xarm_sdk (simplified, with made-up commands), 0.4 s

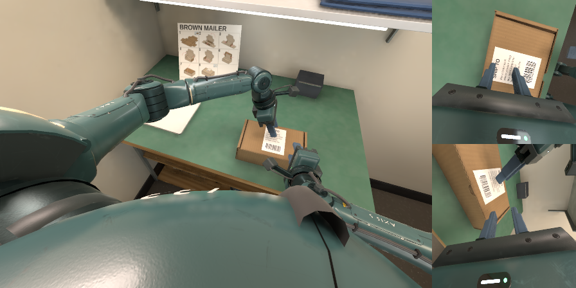R 460 -67 134, 89 13 -44, 43 6 90, 32. L 561 9 98, 9 -44 -89, -99 -14 -3, 37. Base. Head 24 53. Camera 97 30 568, 54 24 -80, 41 -91 0
right.set_servo_cartesian([460.0, -67.0, 133.7, 115.8, 0.1, 98.2])
right.set_gripper_position(247)
left.set_servo_cartesian([561.5, 9.2, 97.7, -178.0, -26.6, -83.0])
left.set_gripper_position(283)
base.move(0.0, 0.0, 0.0)
head.move(24.1, 53.4)

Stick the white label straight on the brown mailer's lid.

right.set_servo_cartesian([493.7, -162.5, 169.0, 125.1, -0.1, 97.9])
right.set_gripper_position(293)
left.set_servo_cartesian([539.9, 6.3, 96.6, -178.1, -26.6, -83.1])
